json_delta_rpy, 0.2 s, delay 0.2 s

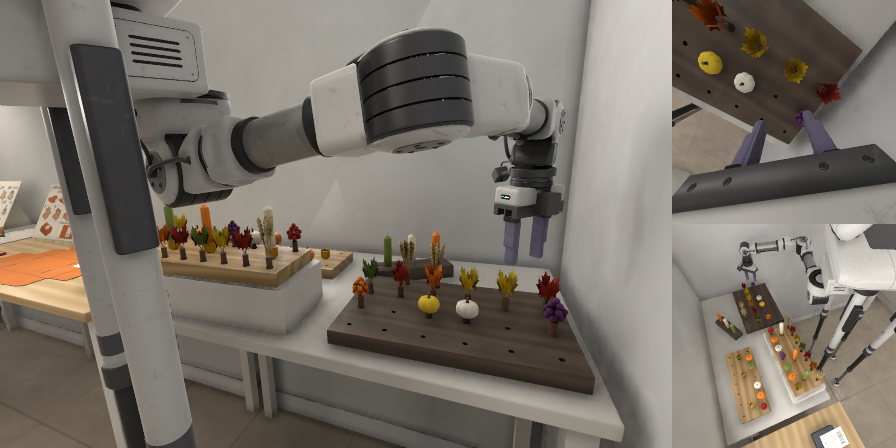R 677 -334 177, 0 1 -100, 94 -35 -1, 52. Base. Camera 49 -531 382, 65 72 -23, 73 -68 -5

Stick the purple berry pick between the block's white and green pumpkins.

{"arm": {"position": {"x": 1.6, "y": -10.1, "z": -15.3}}}
